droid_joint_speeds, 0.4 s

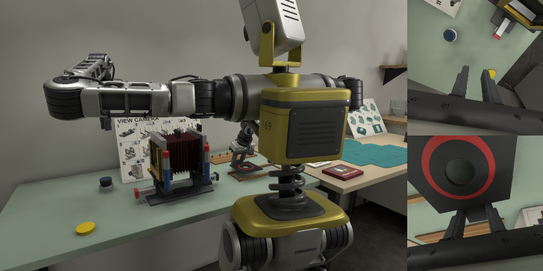R joints 79 25 -107 100 -127 63 -106, 469 -50 41, 37 9 -93, -24 97 0, 35. L joints 81 98 -62 106 -84 107 -52, 300 500 285, 0 0 -100, -87 -50 0, 23. Torso joints 439. Base. Camera -550 344 450, 95 -21 -24, -22 -98 -1

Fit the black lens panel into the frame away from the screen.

[0.36, 0.03, 0.27, 0.39, 0.40, 0.13, -0.25, 0.77, 0.00, -0.02, 0.00, -0.01, 0.02, 0.02, 0.04, 0.79, 0.000, 0.000, 0.000, 0.000]
